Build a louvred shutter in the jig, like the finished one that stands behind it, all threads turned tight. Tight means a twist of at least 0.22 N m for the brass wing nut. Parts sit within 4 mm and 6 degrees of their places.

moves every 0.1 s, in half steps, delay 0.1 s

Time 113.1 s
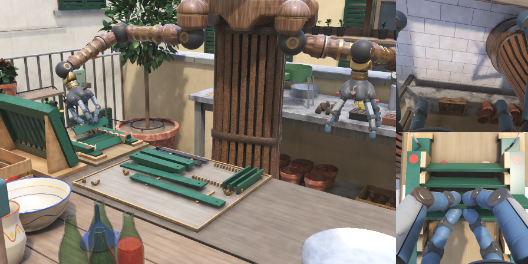C518 R371650751549581469413543475012t500484678i515499677m498516678r485502678e397556849 L647620645500600500405500469196t500610679i610500679m500390679r390500679e713569723

R421520573497500492500e491532481
R448528550e487530476
R475534522502498500500e491524479
R495524505e494514487
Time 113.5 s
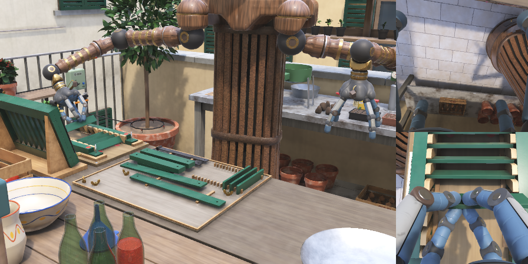C518 R354654767555577466416548473012t500484677i515499677m499516678r485502678e396564846 L647620645500600500405500469196t500610679i610500679m500390679r390500679e713569723

R502506500502500502500t500507496i492507495m507492495r507492496e497500496
Rt500506497i493506496m507493496r506493497
Rt500505497i494506497r505493497
R500498502
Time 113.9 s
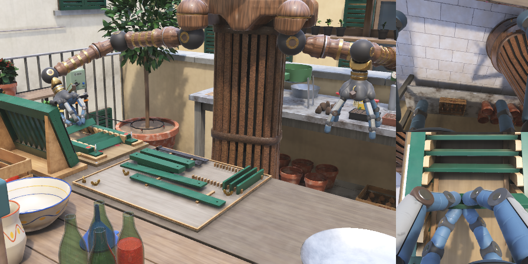C518 R353657767555577467416548473012t500484677i515499677m498516678r485502678e395565845 L647620645500600500405500469196t500610679i610500679m500390679r390500679e713569723

hold
R502500500498500500500
R505502495496500501500
R509506495496500501500
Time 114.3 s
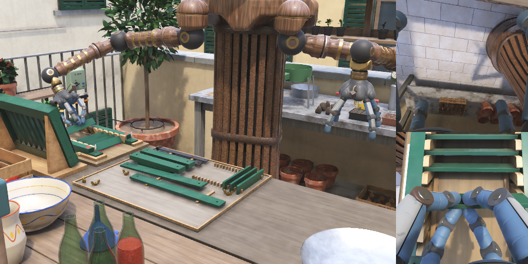C518 R353657767554577467416547473012t500484677i515499678m498516678r484502678e395566845 L647620645500600500405500469196t500610679i610500679m500390679r390500679e713569723

R510508497
R508508497
R503504494
R503504494498500502500
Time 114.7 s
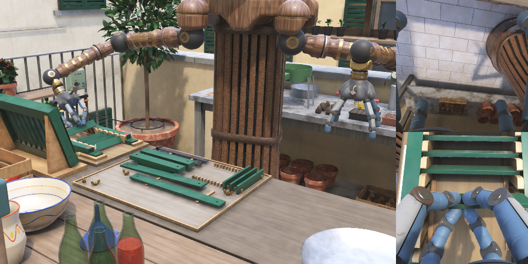C518 R354659766554577466416547472012t500484677i515499678m499516678r484502678e396567846 L647620645500600500405500469196t500610679i610500679m500390679r390500679e713569723

R507508495496504503500
R514512498494506503500
R516514496494504503500
R517518494
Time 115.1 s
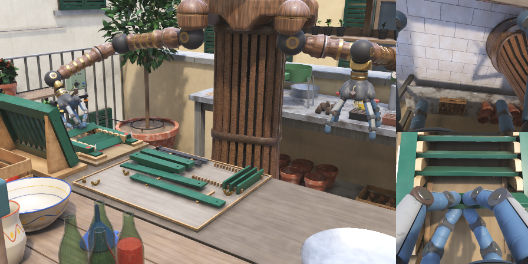C518 R356661764553577463415545473012t500484677i515499678m499516678r485502678e397569848 L647620645500600500405500469196t500610679i610500679m500390679r390500679e713569723

R521524491
R521524489e502506500
R517520490
R511514494
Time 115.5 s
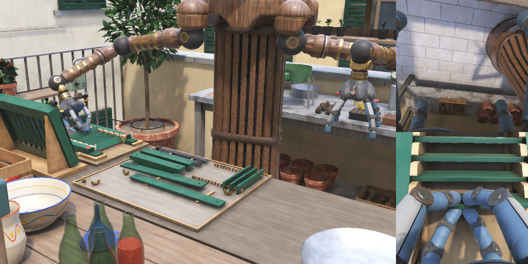C518 R360666762552576462415544473012t500484677i515499678m499516678r485502678e398572848 L647620645500600500405500469196t500610679i610500679m500390679r390500679e713569723

R510508499
R506502501
hold
hold
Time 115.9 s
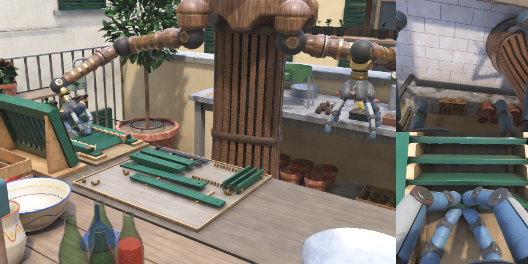C518 R361669761552576462415544473012t500484677i515499678m499516678r485502678e399573849 L647620645500600500405500469196t500610679i610500679m500390679r390500679e713569723

R500498500i494504497m504495497r504496498
Rt500502499i498502499m502498499r502498499
R500496502t500499500i501500500m500501500r499500500
R499496504i502500500
R499494504t500498500i502501500m501502500r498499500
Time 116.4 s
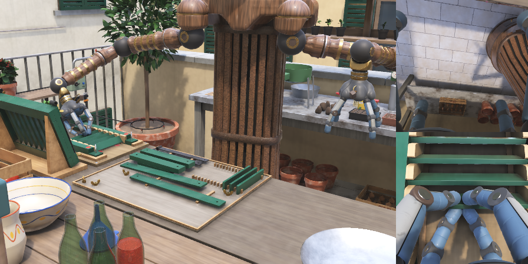C518 R361669761552576462415544473014t500483678i516499678m498516678r484502678e398573848 L647620645500600500405500469196t500610679i610500679m500390679r390500679e713569723

R499494504t500498500i503501500m501503500r498499500
R495488507t500498500r497499500
R493482507t500498500i502501500
R495472507i502500500m500502500
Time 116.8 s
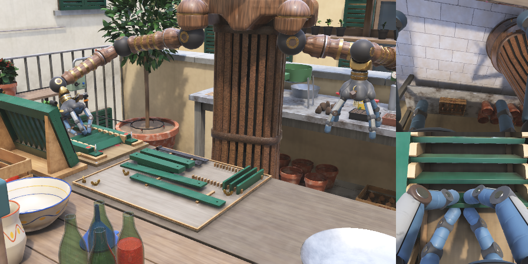C518 R360668761552576462415544473019t500480678i518499678m498519678r482502678e398573849 L647620645500600500405500469196t500610679i610500679m500390679r390500679e713569723

R502460502500500502500i503500500m501502500r498499500e499470508
R528450484503500504500t500499501i503500501m501502501r498499501e498432512
R560448465505500505500t500499501m501502501r498499501e495400509
R590464447505500507500t500499501e497406506
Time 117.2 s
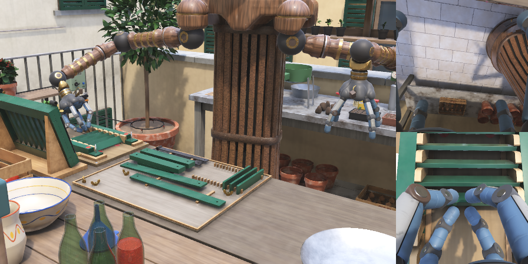C518 R361659761550578462414543473023t500479678i521499678m499521678r479501678e398564851 L647620645501600500405501469196t500610679i610500679m500390679r390500679e713569723

R608482437507500509500t500499500m501501500e498434498
R616492431507500509500r499500500e497452494
R612490432505500509500e489452477
R612494434505500509500e483448464
